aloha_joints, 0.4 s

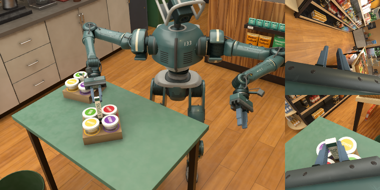R joints 57 110 -68 130 -97 18 10, 426 -377 201, 80 28 -53, 33 -94 0, 25. L joints 96 69 -97 116 32 -49 -60, 588 306 238, 91 -1 -42, 31 -66 69, 24. Torso joints 392. Base. Camera 1524 92 1048, -80 -17 -58, -16 98 -6
[1.670, 1.208, -1.696, 2.022, 0.551, -0.863, -1.048, 0.22, 0.996, 1.913, -1.182, 2.271, -1.689, 0.319, 0.175, 0.23, 0.392, 0.000, 0.000, 0.000]

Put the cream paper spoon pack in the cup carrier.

[1.669, 1.208, -1.696, 2.021, 0.550, -0.863, -1.048, 0.22, 0.985, 1.898, -1.221, 2.266, -1.773, 0.285, 0.229, 0.21, 0.392, 0.000, 0.000, 0.000]
